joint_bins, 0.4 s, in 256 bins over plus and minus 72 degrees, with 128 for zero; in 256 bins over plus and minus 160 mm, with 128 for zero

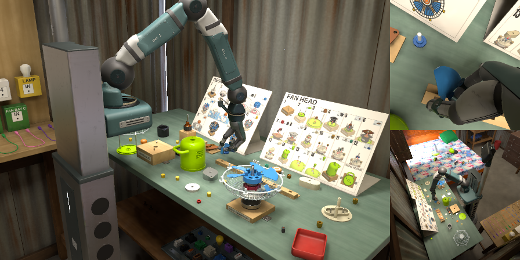R joints 25 44 113 23 -6, 426 -160 65, -57 19 -80, 76 -26 -60, 0, tips 42 34 123, 20 42 116, 5 40 64. Torso joints 713. Base. Camera -470 -1103 615, 58 74 -33, 79 -62 0

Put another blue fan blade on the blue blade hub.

132 118 132 135 144 0 128 128 128 128 128 128 128 128 128 128 128 128 128
